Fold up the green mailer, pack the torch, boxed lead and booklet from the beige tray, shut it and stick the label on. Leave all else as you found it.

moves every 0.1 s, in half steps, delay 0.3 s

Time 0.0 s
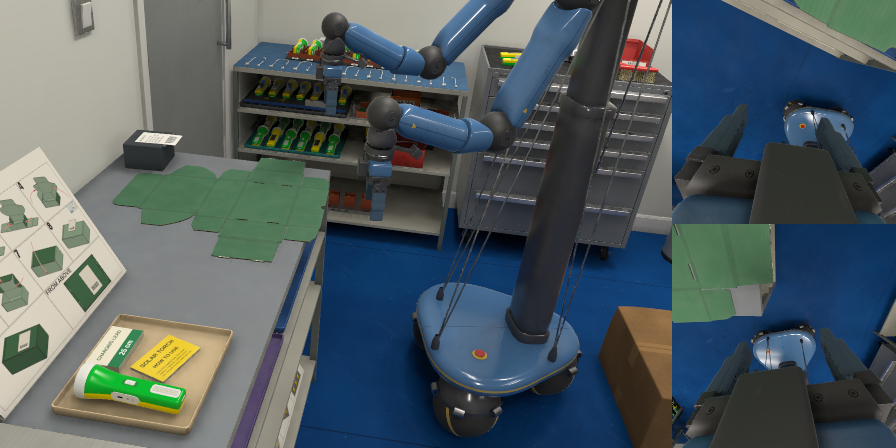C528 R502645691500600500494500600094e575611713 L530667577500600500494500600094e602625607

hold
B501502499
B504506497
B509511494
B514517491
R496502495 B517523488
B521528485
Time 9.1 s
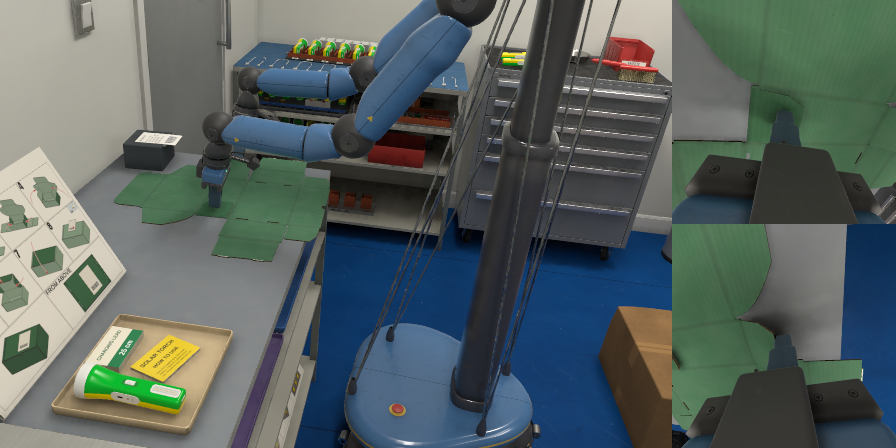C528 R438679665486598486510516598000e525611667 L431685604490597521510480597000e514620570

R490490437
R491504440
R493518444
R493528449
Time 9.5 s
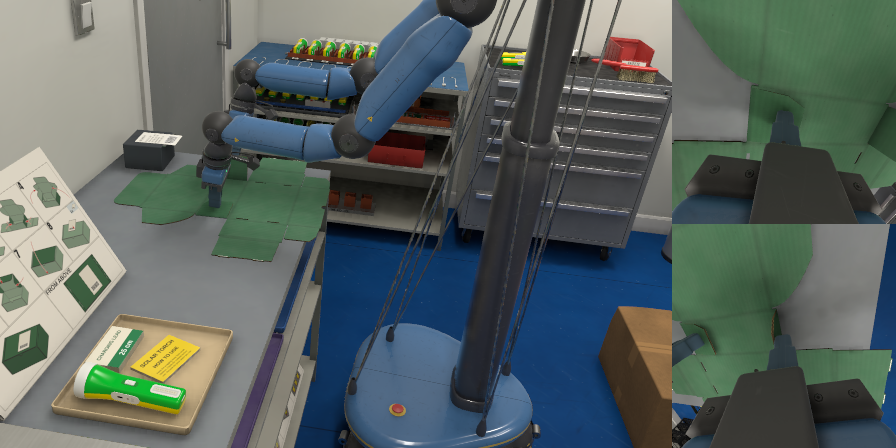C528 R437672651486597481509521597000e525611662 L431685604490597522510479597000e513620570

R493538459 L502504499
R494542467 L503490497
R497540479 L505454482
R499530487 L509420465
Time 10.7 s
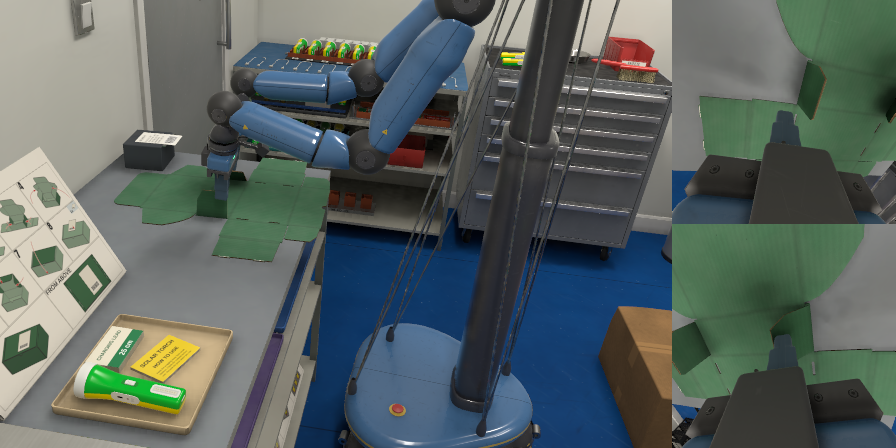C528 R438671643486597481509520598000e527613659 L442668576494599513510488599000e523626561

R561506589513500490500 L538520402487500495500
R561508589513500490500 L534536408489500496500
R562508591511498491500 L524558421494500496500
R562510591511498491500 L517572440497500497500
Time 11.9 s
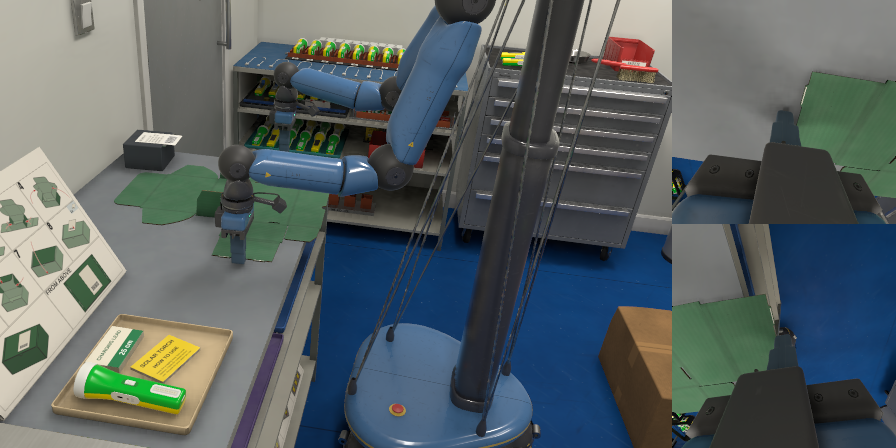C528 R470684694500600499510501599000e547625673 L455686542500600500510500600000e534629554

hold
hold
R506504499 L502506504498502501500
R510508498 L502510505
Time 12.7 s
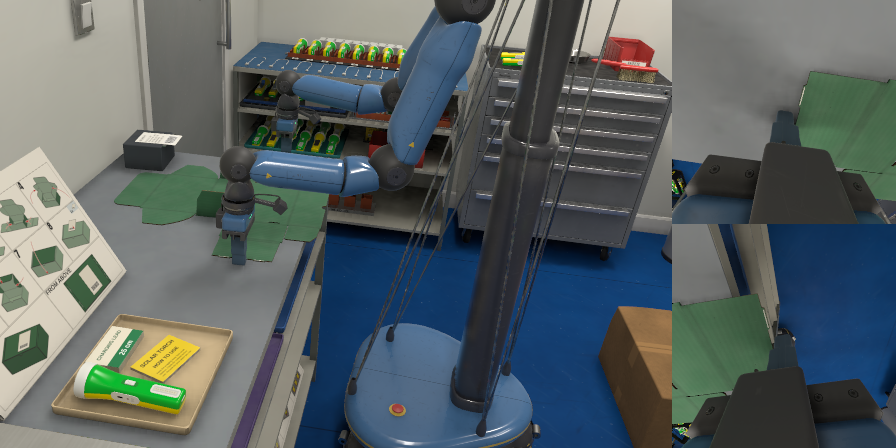C528 R471687693500600500510500599000e548625672 L455687542500600499511501599000e534630554

R499496494 L500498511
R499492494 L502492510
R500482491 L502484510
R500474489 L502476510
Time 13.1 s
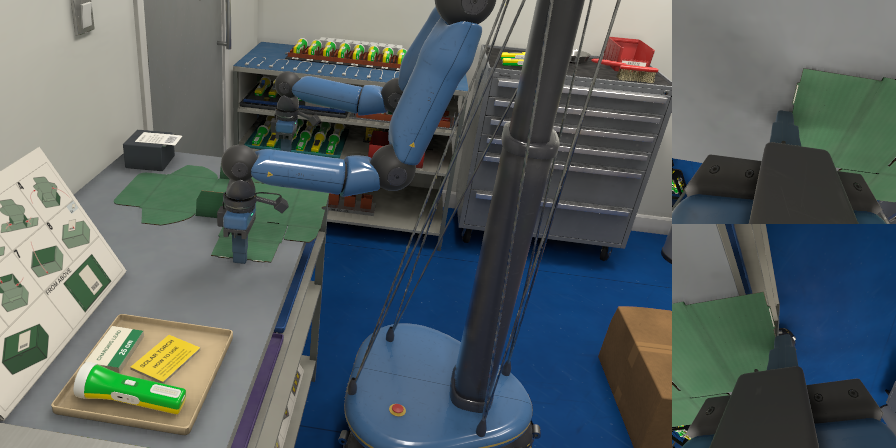C528 R471687691500600501511499599000e549626671 L455687544500600499511501599000e535630555

R500468485 L501468513
R499464483 L502464514
R498466481 L502466519
R497468477 L503468521
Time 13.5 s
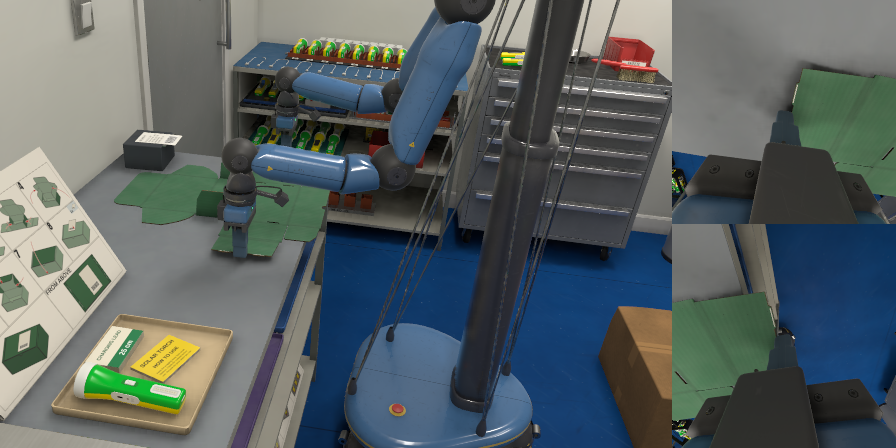C528 R471683691500600502511498599000e549626671 L455683545500600498510502599000e535630555

R496472476 L503470523
R496474480 L503472521
R499466498 L499466503
R506460515 L503460483
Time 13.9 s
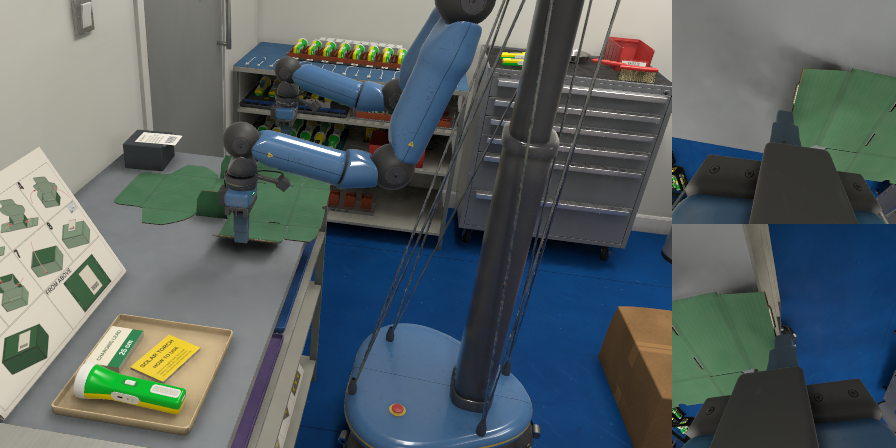C528 R471675687500600501511499599000e548626670 L456675548500600499510501599000e535630555

R542476510498500505500 L535476480502500505500
R578496498500500509500 L570494485502500510500
R595502493500500511500 L592502486500500511500
R595504488502500510500 L598504489501500508500
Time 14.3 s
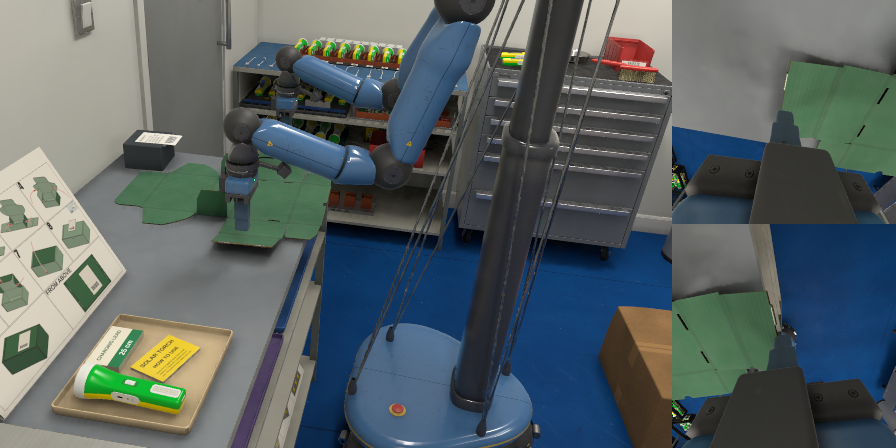C528 R474668688499600500511500599000e551627670 L459668547498600500511500599000e537630555

R583512474501500508500 L590512506501500508500
R564522456501500506500 L574520524501500506500
R533532437500500504500 L549530553500500504500
R505538423 L524540575
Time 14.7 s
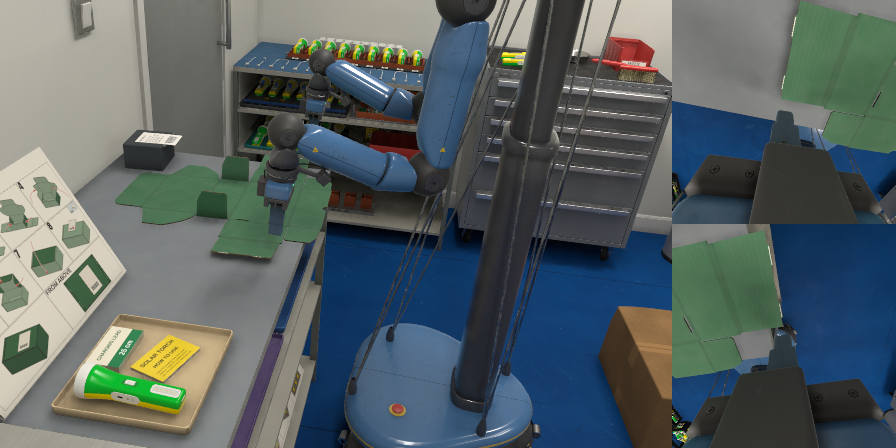C528 R494669684491600501511500599000e574633665 L479669546491600501511500599000e560633558

R484550428501500502500 L500552574501500502500
R470556443 L484558562
R478548466 L486548537
R491532489 L493532514
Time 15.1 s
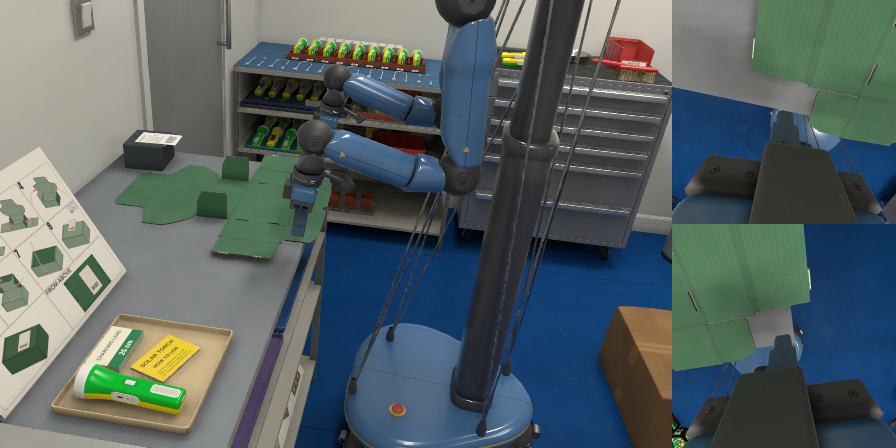C528 R497678670488599502511499599000e583633663 L486678560488599500511501599000e572632557

R497516499 L499516503
hold
hold
hold
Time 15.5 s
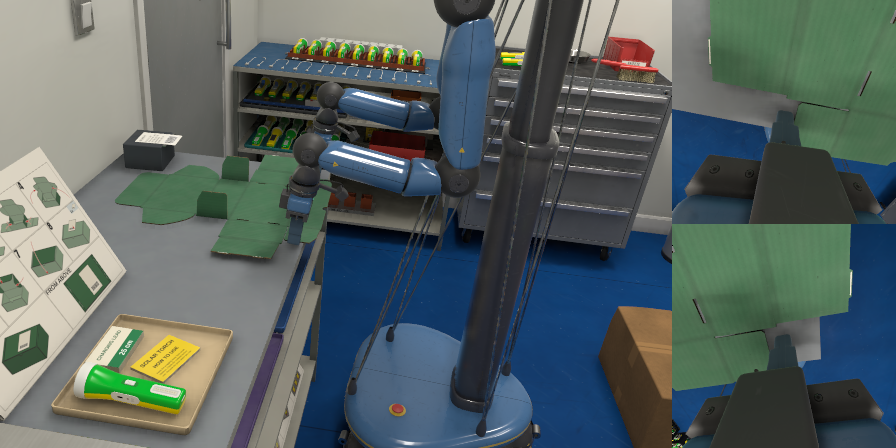C528 R494686665488599502511499599000e581633663 L484686565488599501511500599000e570632556

R504506494 L497506497500502500500
R508510488498502501500 L497512497500504500500
R506508484 L500508504
R501502482499502498500 L503504512
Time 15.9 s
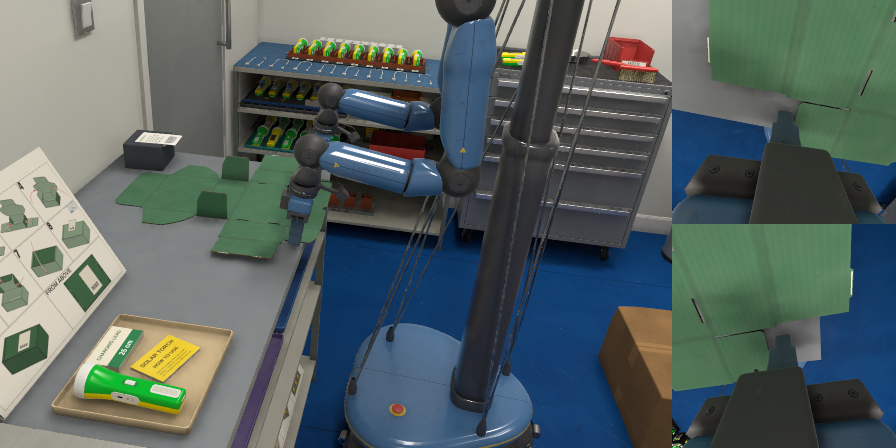C528 R495686665488599502511500599000e582633663 L484686564488599501511500599000e571632556

R499502483 L502502514
R499502487 L501502513
R499498494 L500498509502500499500
R498494496 L501494506
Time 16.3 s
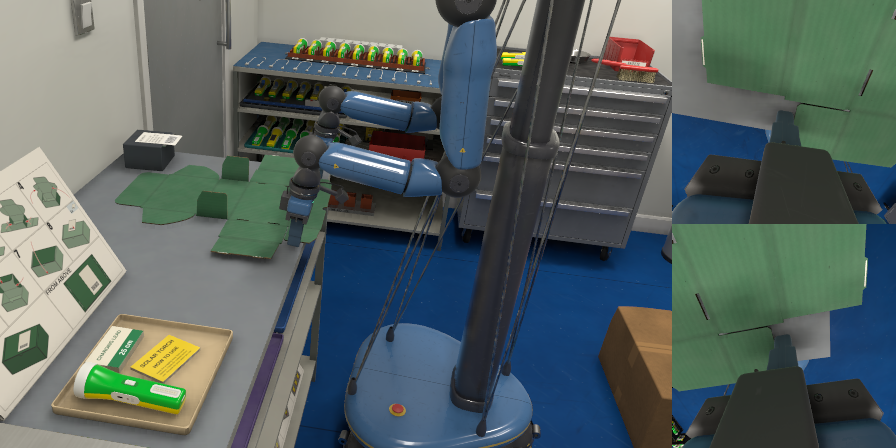C528 R496687662488599502512500599000e582633662 L484687565488599501512501599000e570632556

R498484495 L501486506
R499478494 L501478506
R498472490 L501474508
R497470488 L502470510
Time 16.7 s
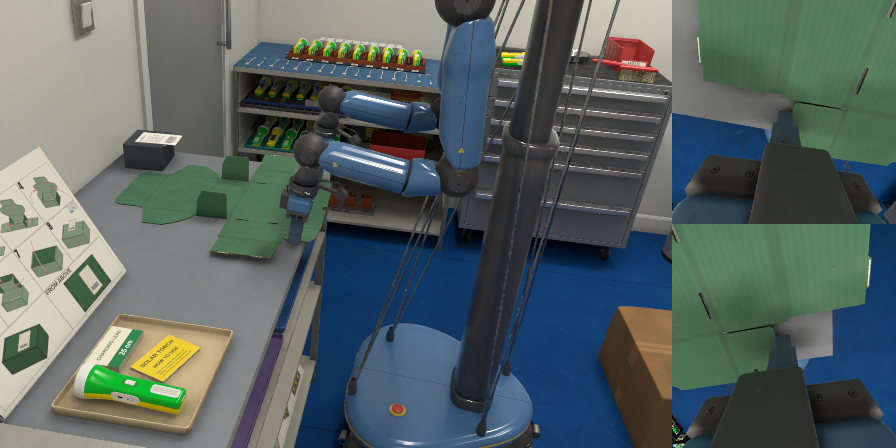C528 R496685661488599502512499599000e582633662 L484685566488599501512501599000e570632556

R498468486 L502470514
R498472486 L502474514
R499494503 L499494498
R502518519 L496518482
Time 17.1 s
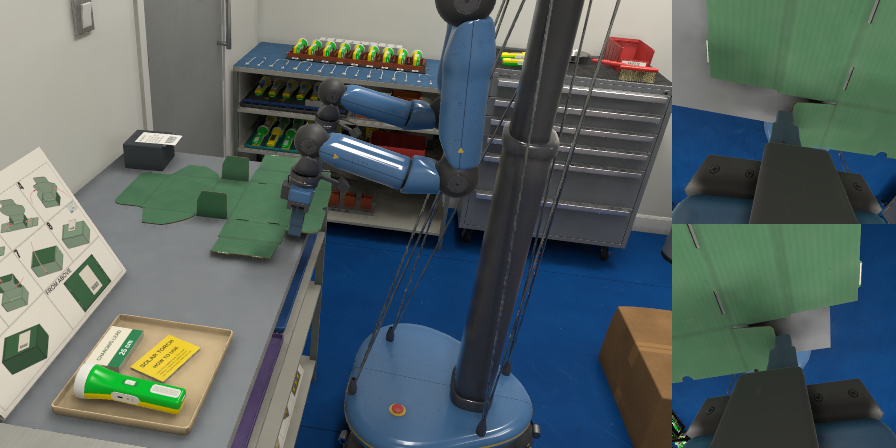C528 R495679659488599502512500599000e581633662 L484679568488599501512501599000e570633556

R504538518 L497536484
R502544510 L499544494501500497500
R500530504 L497528503504500485500
L494502511509500476500
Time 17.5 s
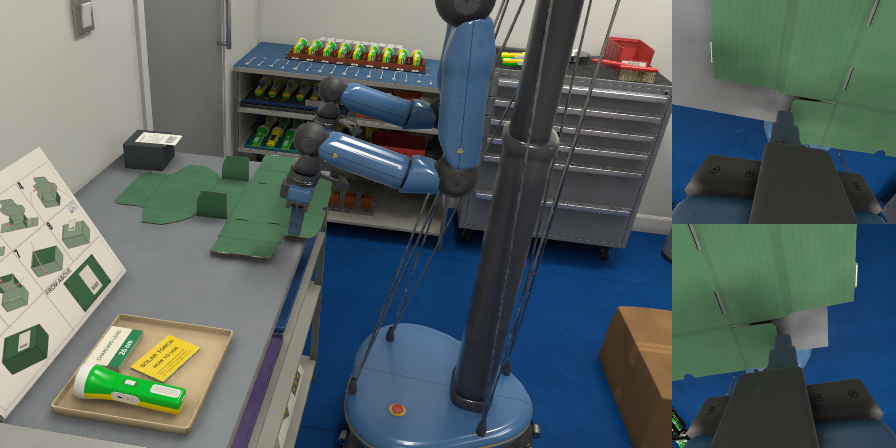C528 R496681661488599501512500599000e581633662 L484681566488599502512500599000e569633556

L496476515516502482500
L499460518522502490500
L504454529520500496500
L508456542514500498500
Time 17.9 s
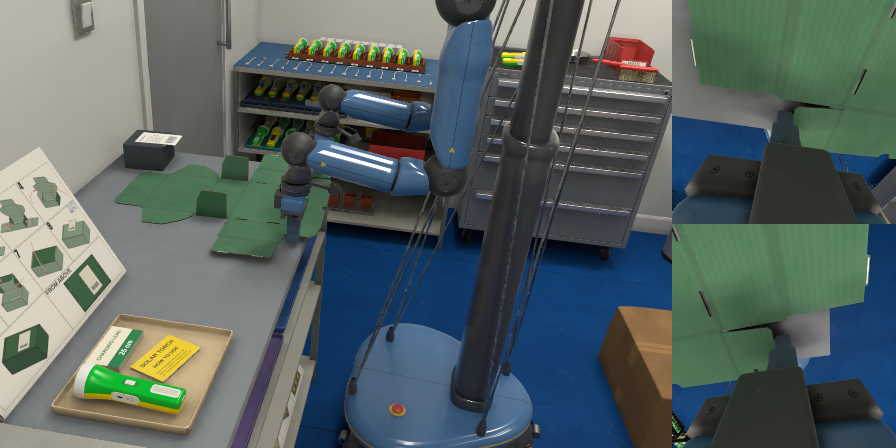C528 R496686662488599501512500599000e582633662 L483684568501600509513491599000e562633557

L509464555508500499500
L510476563
L509490564
R499500498 L507504560
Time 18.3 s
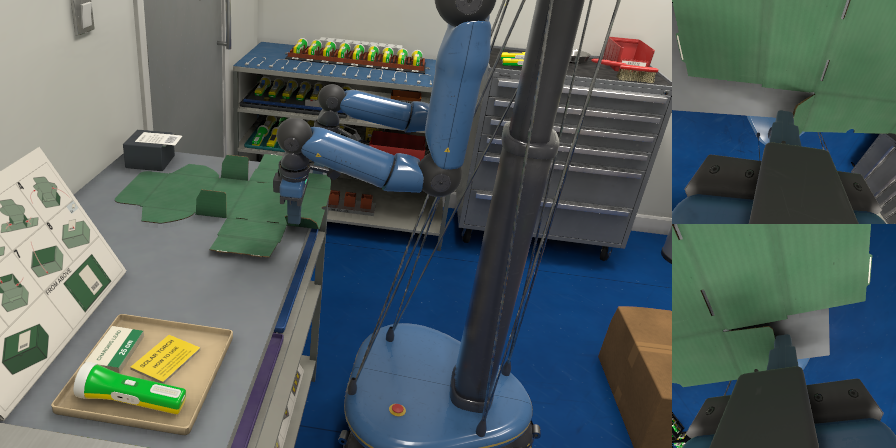C528 R496686662488599501512500599000e582633662 L484674576503598520512480597000e560633557

L507518556
L507528550
L507536541
L506542533
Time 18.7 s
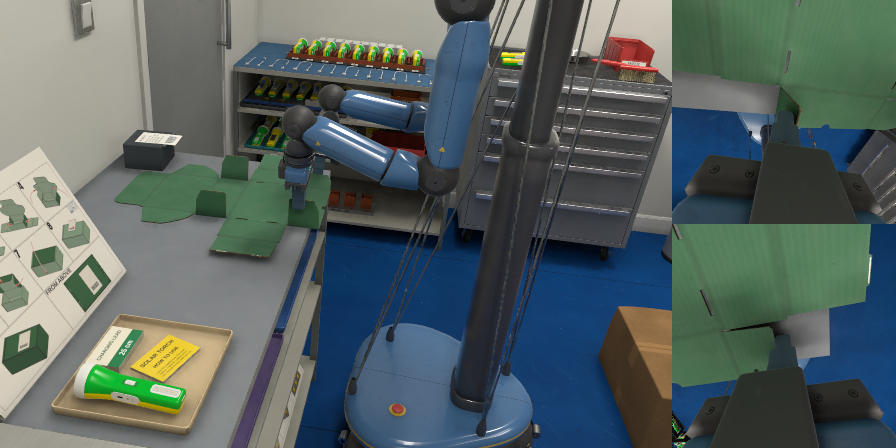C528 R496686662488599501512500599000e582633662 L485674589503598520512480597000e560633557

L503540521
R499500498499500498500 L500532511
R495498493493500488500 L500522504
R491492489484498479500 L501514502
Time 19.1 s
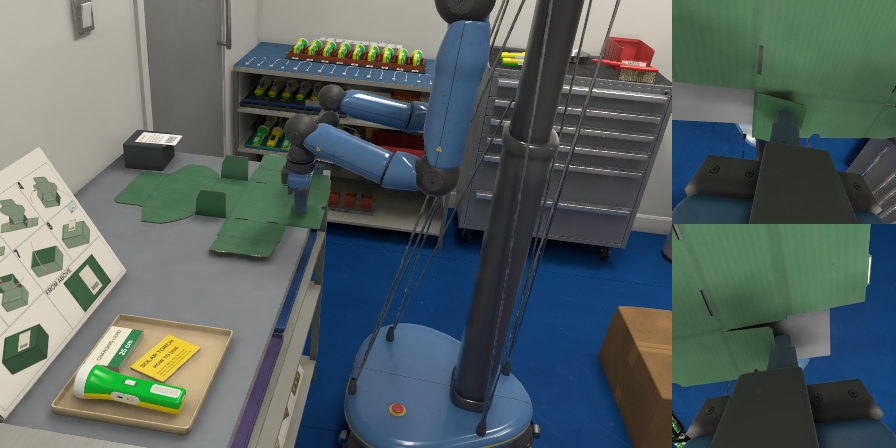C528 R496686662488599501512500599000e582633662 L487683597503598520512480597000e559633557

R490478483478498486500
R489464476475500498500
R491456465477500502500
R490456452484500503500
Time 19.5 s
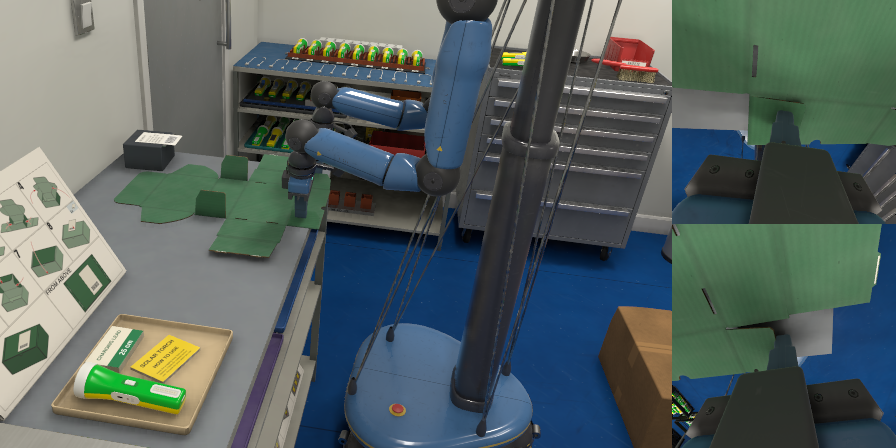C528 R495684660499600492512508599000e575633663 L487685598502598520512480597000e559633557

R489466441492500501500
R490476437496500500500
R490488437
R489502439
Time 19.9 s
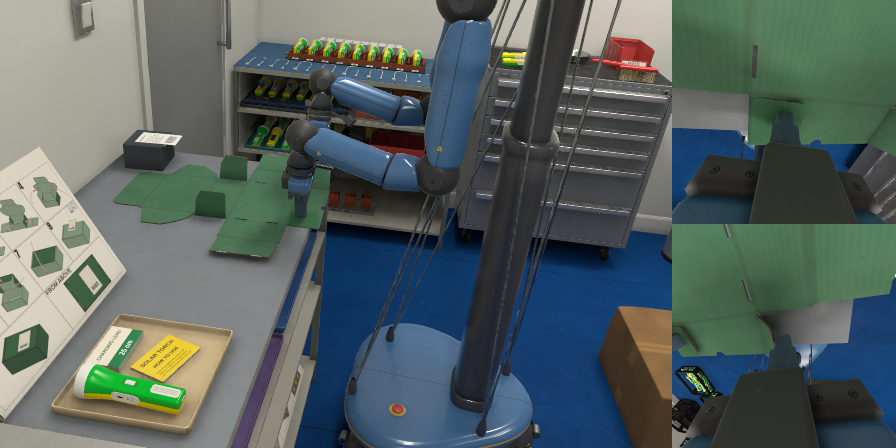C528 R494675653497598480512520597000e574633663 L487685598502598520512480597000e559633557

R491516445
R492526451 L502512499
R493538459 L502504499
R494542467 L498492496501500502500
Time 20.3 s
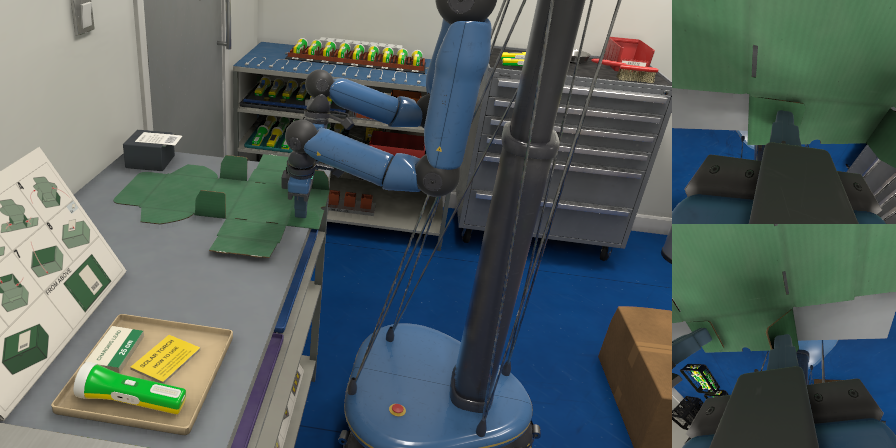C528 R492675638497598479512521597000e571632661 L487685598502598520512480597000e559633557

R496538480 L487458486503498512500
R499530487 L476422476503496523500
L485414472501498517500
R499492503501500502500 L501424473499500507500
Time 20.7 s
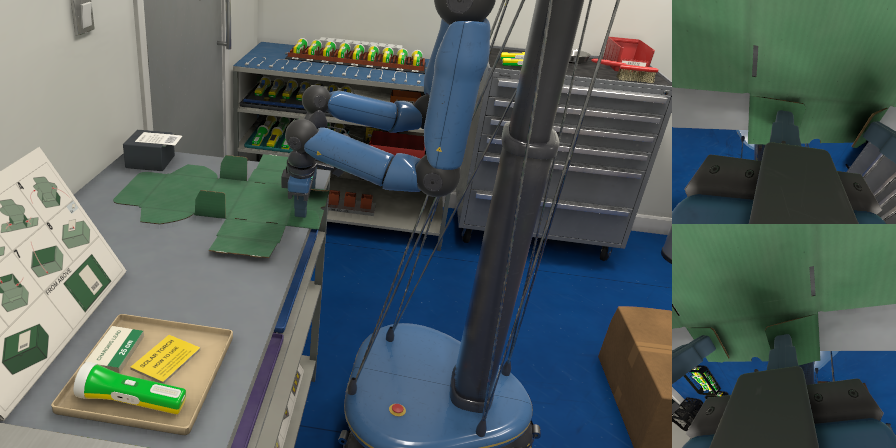C528 R491683631498598479512521597000e570632660 L485681597498598521512479597000e561633557

R490458517501504513500 L523456483496498506500
R481424532502506523500 L543486494492498512500
R493416534503504516500 L554500498489498516500
R502426523501498506500 L554504498487498515500
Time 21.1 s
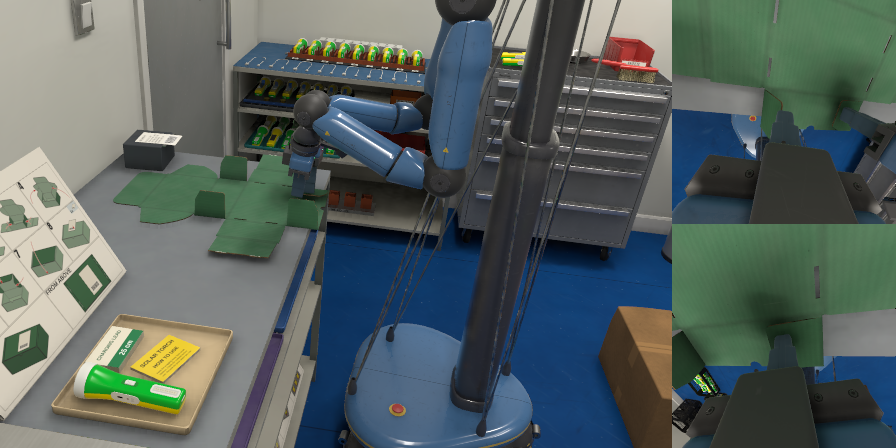C528 R490683630496598480512521597000e570632659 L484666591489597521513480597000e563633556

R481456495500484500500 L549514498489498514500
R455488467499470498500 L545526498490500513500
R445506454497464499500 L539536498492500512500
R447512454498464501500 L533542501493500510500
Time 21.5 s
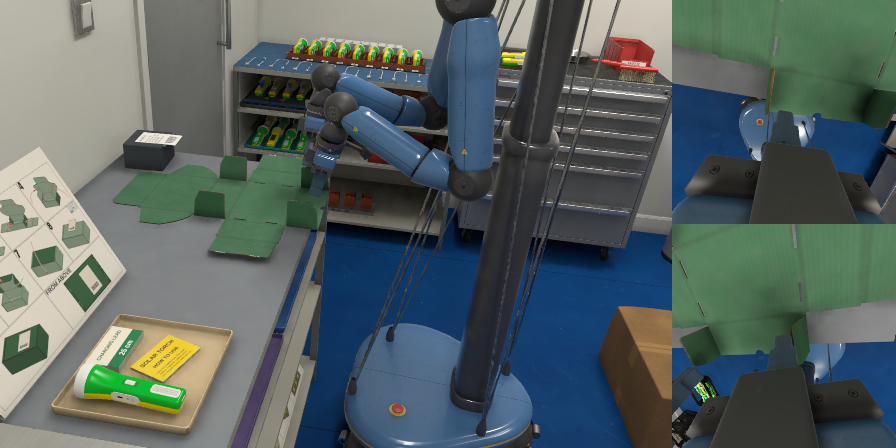C528 R488666636486597480509522597000e573632661 L496666591479597512512490599000e575631550

R452516456497466503500 L530546500495500509500
R456522456495466504500 L527548501497500508500
R458526455493464505500 L518550501496500506500
R459534457494466507500 L509554500497500503500
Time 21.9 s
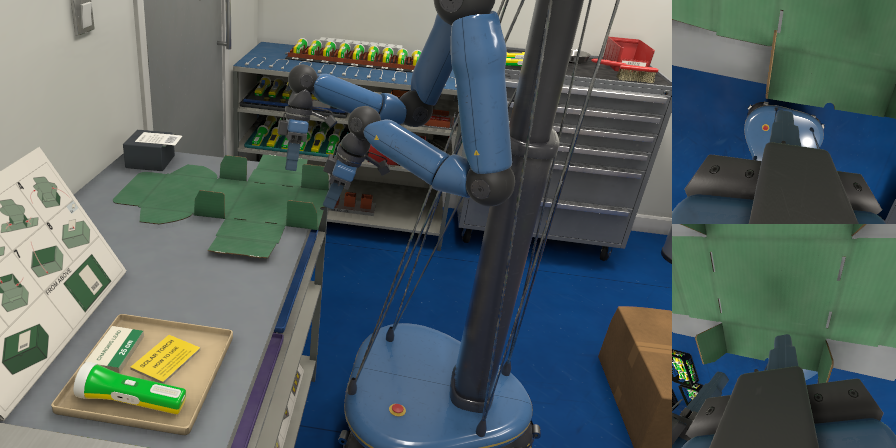C528 R475668625493597475480523595000e556629656 L505676591469595506513498599000e584627537

R465556465496474506500 L501556502
R474572476497480503500 L496552500
R488556488 L494530501
R499534498499498503500 L496508502
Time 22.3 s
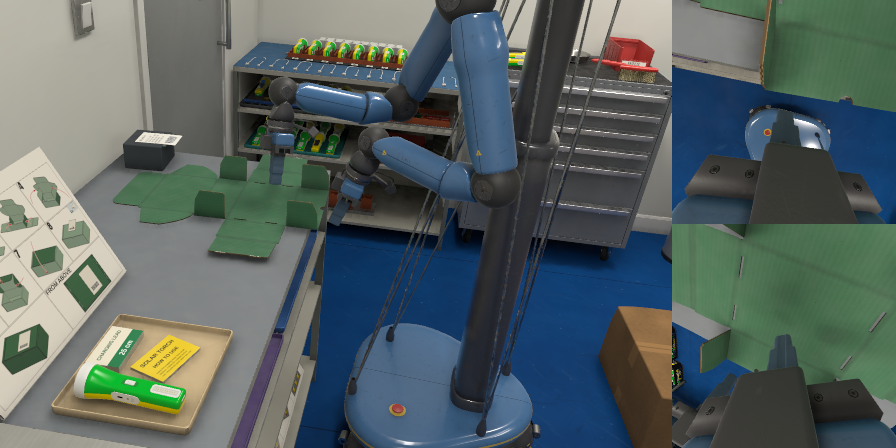C528 R467677616496595470457525587000e546625653 L507688591466594504513500599000e584626533

R503522501
R503518501
R503518501
hold
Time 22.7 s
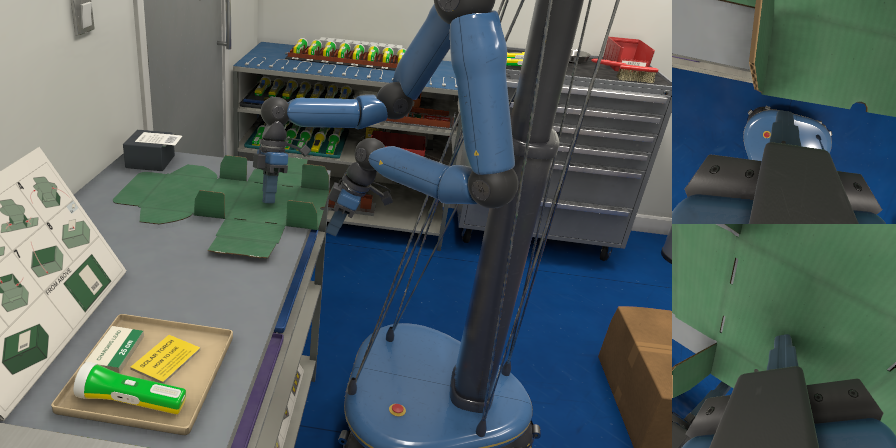C528 R465686614496595469452526584000e544624652 L506692591467594504513500599000e584627534

hold
hold
hold
L496500500
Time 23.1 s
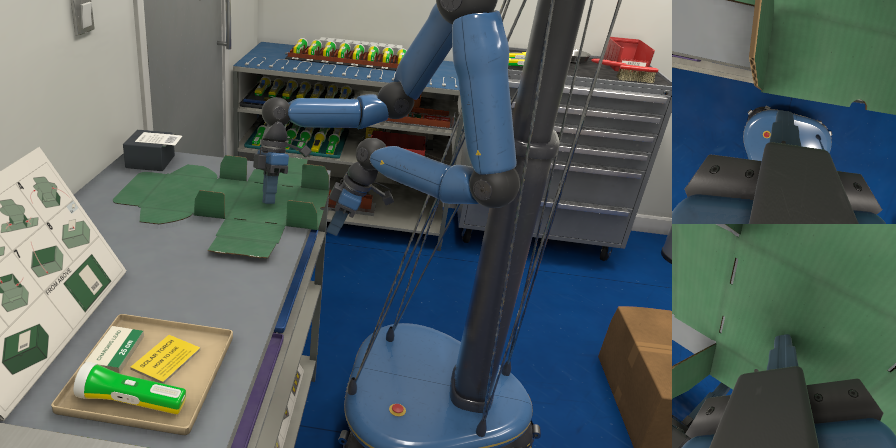C528 R465686614496595469452525584000e544623652 L507692591466594504513500599000e584627534

hold
hold
hold
L477500503500500500524
L459500505
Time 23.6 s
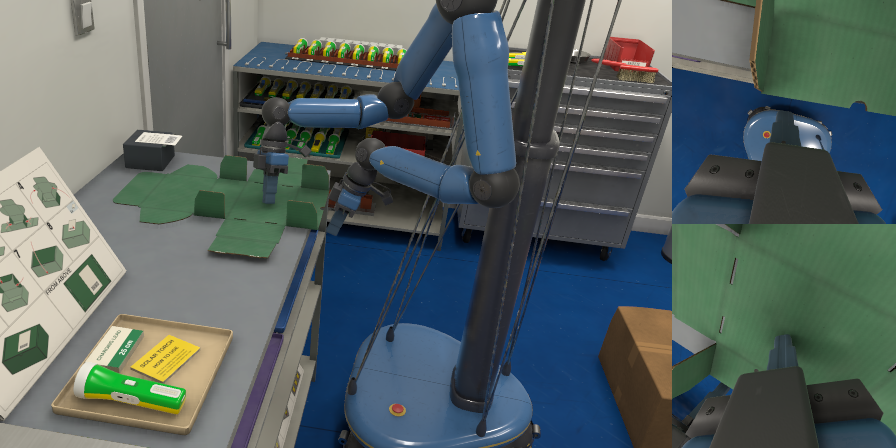C528 R465686614496595469452525584000e544623652 L506692591466594504513500599000e584627535

L465496505
L481490502
L488478503501500502500
L486468502
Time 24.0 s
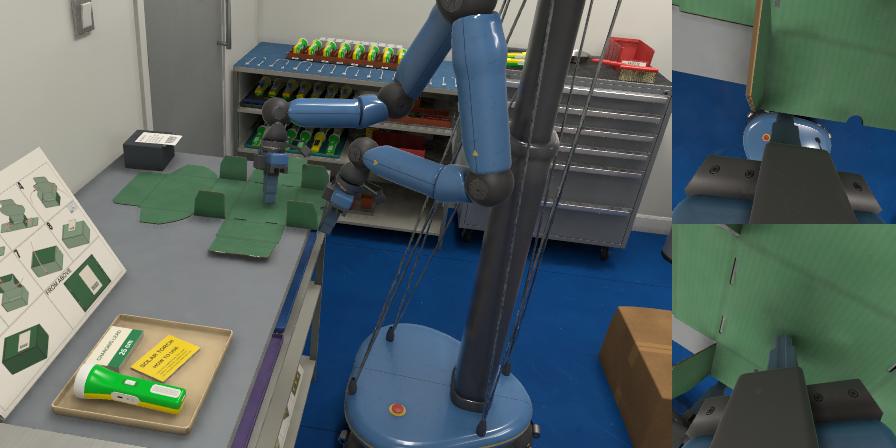C528 R465686614496595469452525584000e544623652 L501692592466594504513500599000e582628538

L480458504
L472452506
L462450508
R507518501 L454450509
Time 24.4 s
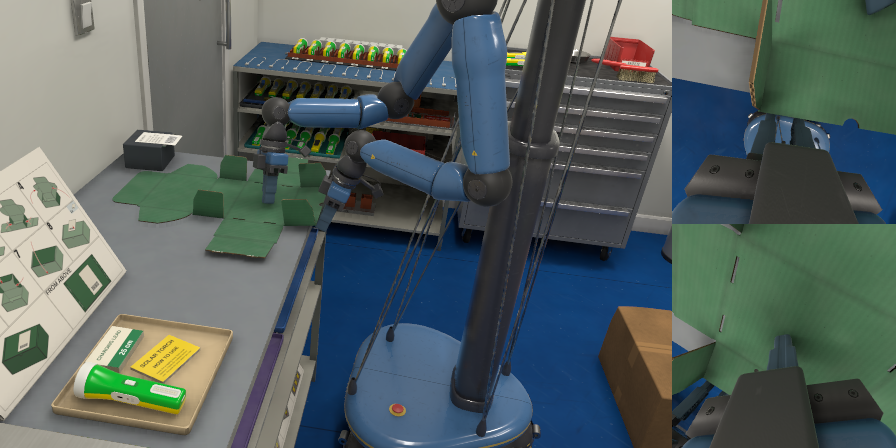C528 R465686614495595469452525584000e544623652 L499686592467594504513500599024e581629540

L444454512
L439462511
L445476509
L455480507
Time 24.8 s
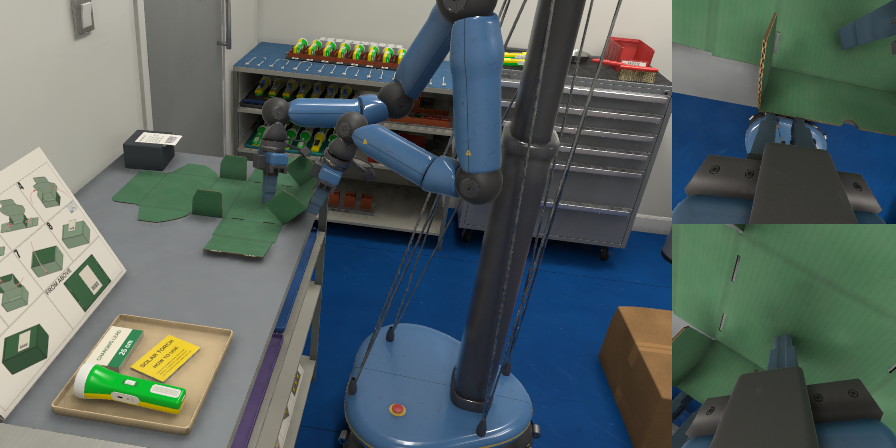C528 R464686614495595469452525584000e544623652 L493676593466594504513500599024e578630544

L469452505
L474424501499498498500
L451436493497498488500
L424464487497500479500
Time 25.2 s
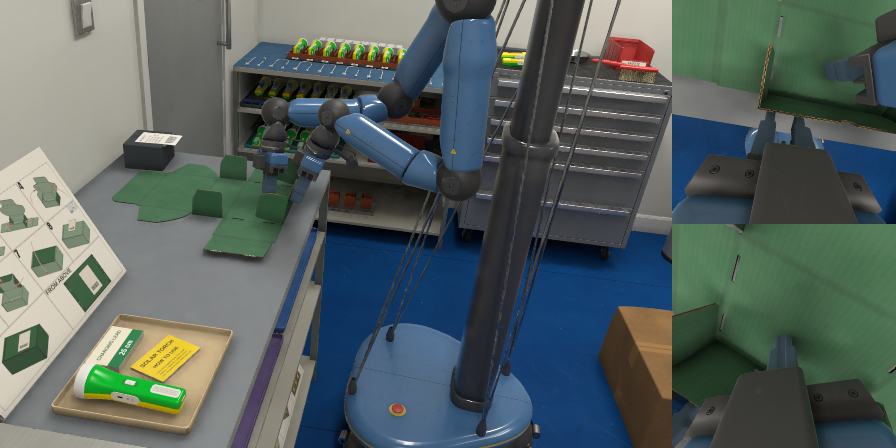C528 R464686614495595469452525584000e544623652 L483670594466594505513500599024e570632551

L408484484498500477500
L404494486497500479500
L402500491498500481500
L403504497499500483500
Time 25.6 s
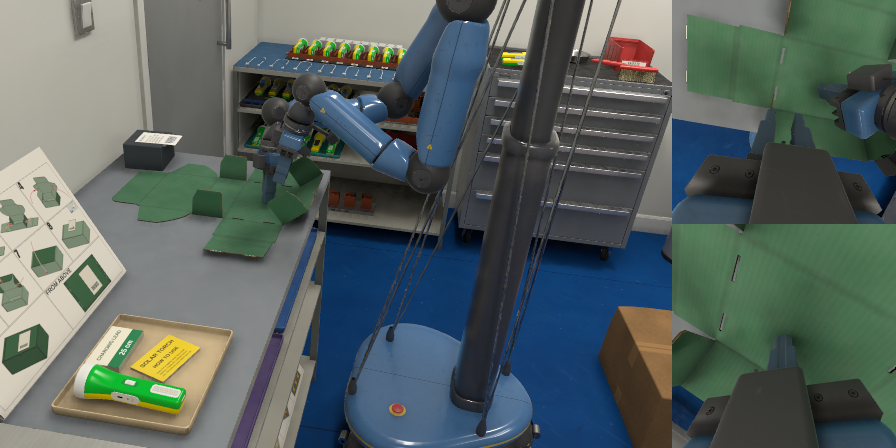C528 R464686614495595469452525584000e544623652 L467658592478598503512499599024e548632562

L405508503496500480500
L407514508494500476500
L411516511495500478500
L417518510496500482500
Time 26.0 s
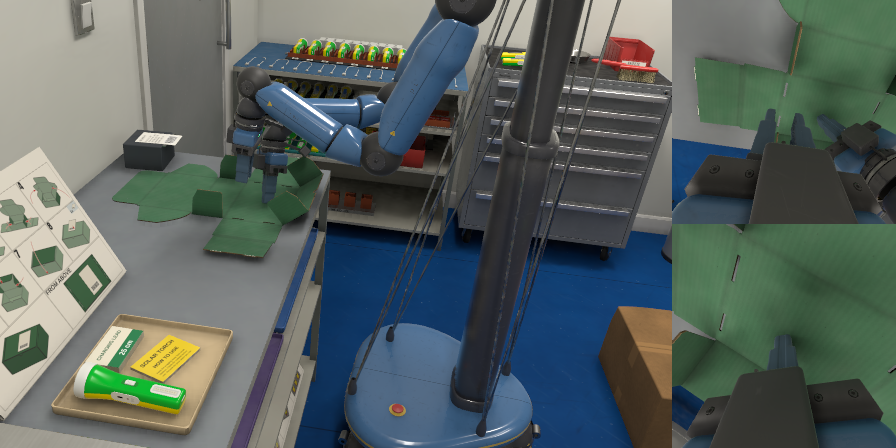C528 R464686614495595469452525584000e544623652 L446659591494600501513499599024e523625568

L433534508498500486500
L457556506500500489500
L476562504499500492500
L488550503
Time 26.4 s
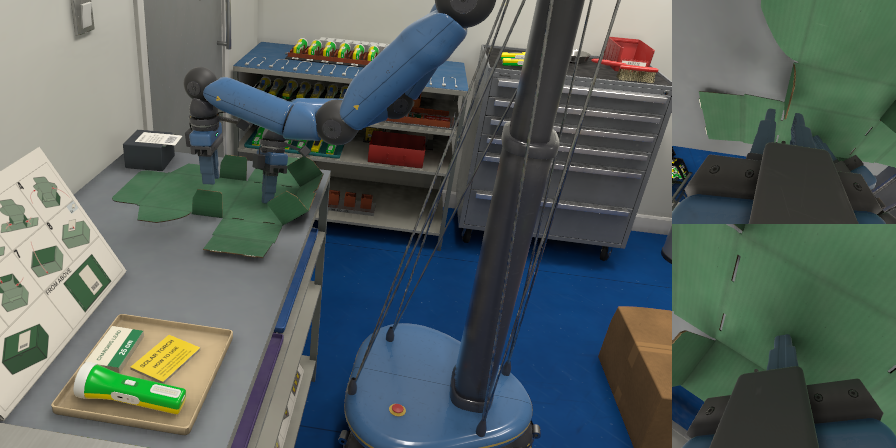C528 R464686614495595469452525584000e544623652 L428664592510600499513500599024e500609573

L496534502500500500500
L500522500
L498512501
hold
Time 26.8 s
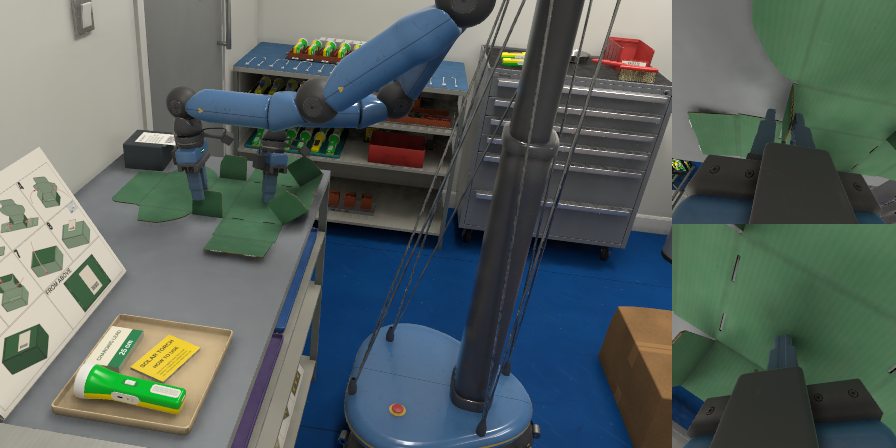C528 R464686614495595469452525584000e544623652 L425674593514599498513500599024e493603574

hold
hold
L493502505500502500500
L489502509500506500500
hold
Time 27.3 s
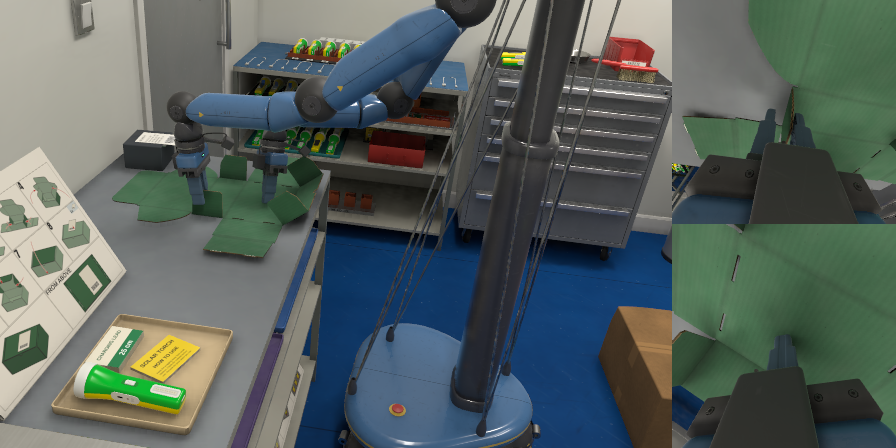C528 R464686614495595469452525584000e544623652 L425676593514599498513500599024e493602574

L496500502
hold
hold
L497502499500500500495
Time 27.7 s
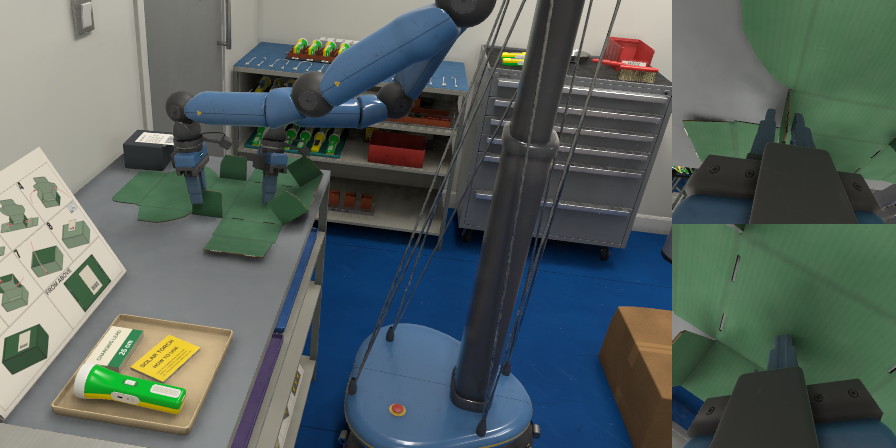C528 R464686614495595469452525584000e544623652 L424676594514599498515500599024e491600575

hold
hold
hold
L500500500500500500495
hold
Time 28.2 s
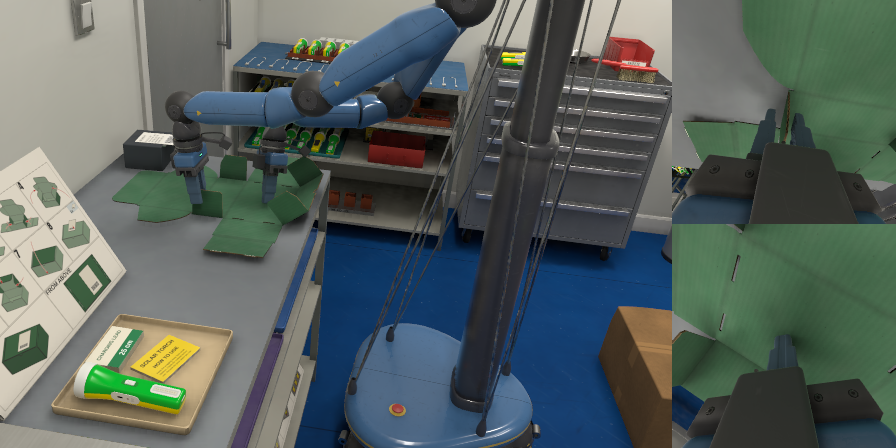C528 R464686614495595469452525584000e544623652 L424676594514599498515500599023e491599575

L498502501500500500496
hold
L498500501500500500497
hold
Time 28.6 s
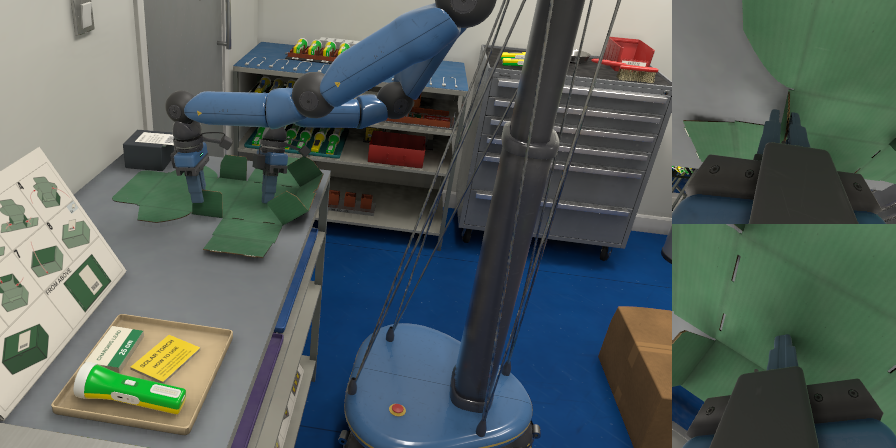C528 R464686614495595469452525584000e544623652 L424676594513599498515500599010e491600575

L500502500500500500497
hold
hold
hold
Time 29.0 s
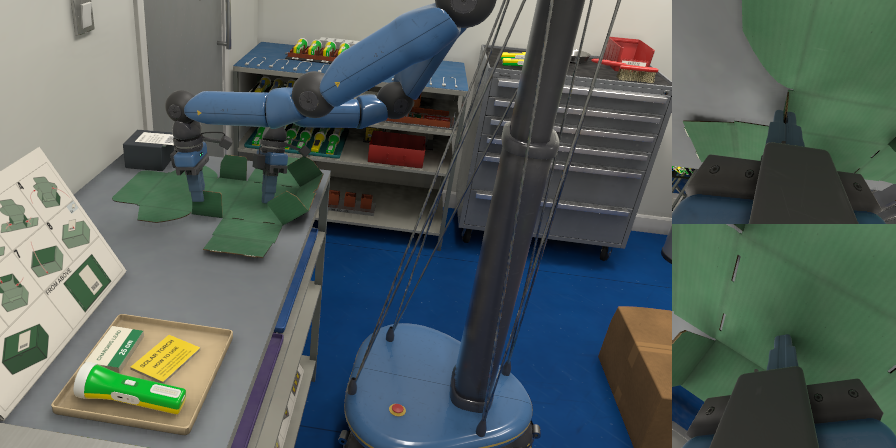C528 R464686614495595469452525584000e544623652 L424676594513599498515500599003e491600575

L500500496
L507494495499500503505
L515486495501500506500
L528476494500502511500
L538474492502502514500
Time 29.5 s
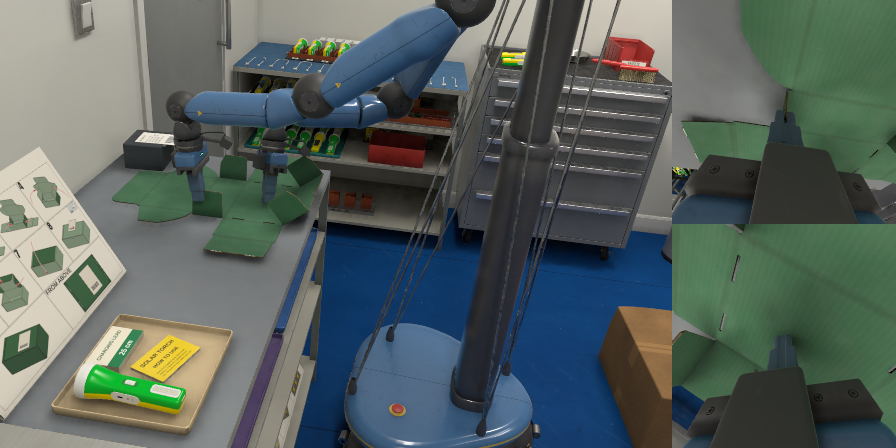C528 R464686614496595469452525584000e544623652 L424676594513599499515499599002e492600575

L547476492502502519505
L556484493503502523500
L562492492504502524500
L564504491504502524500
